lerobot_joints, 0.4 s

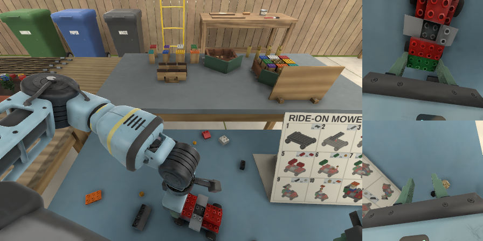R joints 122 68 -105 136 83 -81 -20, 359 -281 862, 0 -1 -100, -100 3 0, 41. L joints 115 29 -109 123 76 -75 5, 368 92 794, 0 0 -100, -100 3 0, 63. Torso joints 388. Base. Head 20 43. Camera 199 28 1296, 69 25 -68, 34 -94 0
{"right_j1.pos": 122.4, "right_j2.pos": 68.0, "right_j3.pos": -105.1, "right_j4.pos": 135.9, "right_j5.pos": 82.6, "right_j6.pos": -81.4, "right_j7.pos": -20.1, "right_grip.pos": 37, "left_j1.pos": 114.7, "left_j2.pos": 28.8, "left_j3.pos": -108.7, "left_j4.pos": 123.0, "left_j5.pos": 75.6, "left_j6.pos": -74.9, "left_j7.pos": 4.8, "left_grip.pos": 57, "t1.pos": 387.9, "forward.pos": 0.0, "left.pos": 0.0, "turn_left.pos": 0.0, "pan.pos": 19.8, "tilt.pos": 43.0}

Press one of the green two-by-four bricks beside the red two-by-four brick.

{"right_j1.pos": 122.4, "right_j2.pos": 68.0, "right_j3.pos": -105.2, "right_j4.pos": 135.9, "right_j5.pos": 82.6, "right_j6.pos": -81.3, "right_j7.pos": -20.1, "right_grip.pos": 37, "left_j1.pos": 114.7, "left_j2.pos": 28.9, "left_j3.pos": -108.6, "left_j4.pos": 122.8, "left_j5.pos": 76.0, "left_j6.pos": -74.7, "left_j7.pos": 4.1, "left_grip.pos": 69, "t1.pos": 388.0, "forward.pos": 0.0, "left.pos": 0.1, "turn_left.pos": 0.0, "pan.pos": 19.8, "tilt.pos": 43.0}
